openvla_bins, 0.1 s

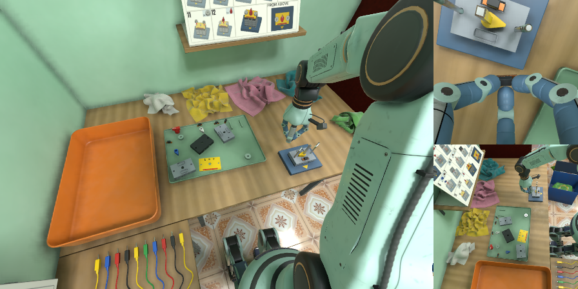R 287 -30 674, 6 69 72, -100 8 0, 7, tips 0 -15 146, 13 8 146, -3 2 145. Base. Camera 633, 0 -56 -83

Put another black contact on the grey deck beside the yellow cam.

138 129 128 127 144 142 6 128 128 128 128 128 128 128 128 128 128 128 128
